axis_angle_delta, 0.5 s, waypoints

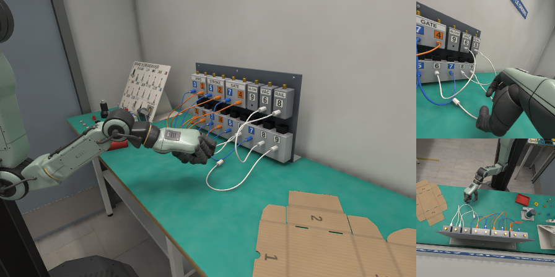R 552 -22 827, 45 25 -86, 85 -42 33, 14, tips 22 33 129, 23 80 130, 8 52 89, -14 48 80. Base. Camera 448 -681 1194, 17 90 -41, 98 -21 -5

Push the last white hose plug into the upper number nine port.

position: 2.0 3.0 -4.5; rotation: 0.55 0.33 -0.77 25.0; gripper: 1.4; thumb: 0.0 0.0 0.0; index: 0.0 0.0 0.0; middle: 0.0 0.0 0.0; ring: 0.0 -0.1 -0.1
base: 0.0 0.0 0.0
